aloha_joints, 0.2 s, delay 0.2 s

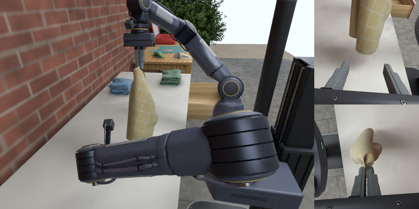R joints 3 42 76 67 -44 106 -29, 436 -16 1229, -1 20 -98, 100 -1 -1, 2. L joints 65 39 56 97 5 68 -107, 434 233 1014, 2 -84 -55, -100 0 -3, 60. Torso joints 530. Base. Camera 214 729 1457, 19 -87 -46, -98 -19 -3
[1.143, 0.673, 0.984, 1.693, 0.086, 1.181, -1.863, 0.55, 0.060, 0.725, 1.319, 1.166, -0.773, 1.842, -0.513, 0.02, 0.530, 0.000, 0.000, 0.000]

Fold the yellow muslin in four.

[1.147, 0.833, 0.939, 1.715, 0.065, 1.095, -1.946, 0.55, 0.060, 0.725, 1.319, 1.166, -0.773, 1.842, -0.513, 0.03, 0.530, 0.000, 0.000, 0.000]
